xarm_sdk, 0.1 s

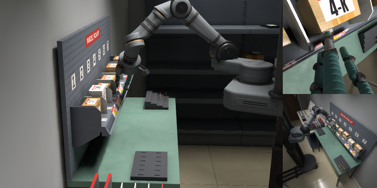R 662 72 224, 42 -40 -81, 60 -55 58, 42. Camera -175 1602 706, 42 -86 -29, -90 -43 -1
arm.set_servo_cartesian([661.7, 71.7, 223.6, 144.4, 0.6, 47.1])
arm.set_gripper_position(279)

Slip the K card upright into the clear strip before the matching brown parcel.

arm.set_servo_cartesian([663.3, 62.8, 229.6, 143.5, -1.8, 47.0])
